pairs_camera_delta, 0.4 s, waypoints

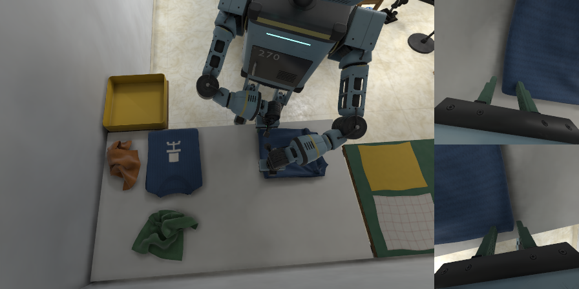R 246 -78 1144, -1 34 94, -100 2 -2, 42. L 248 130 1066, -2 35 94, 100 -1 2, 42. Base. Camera 1114, 1 -35 -94

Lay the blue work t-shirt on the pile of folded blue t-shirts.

R: position x=+0 y=+0 z=+4 rotation rx=-0.1 ry=+0.2 rz=-1.3 | L: position x=+5 y=+1 z=+4 rotation rx=+0.1 ry=-0.2 rz=-1.4 | base forward=+0 left=+0 turn_left=+0.0
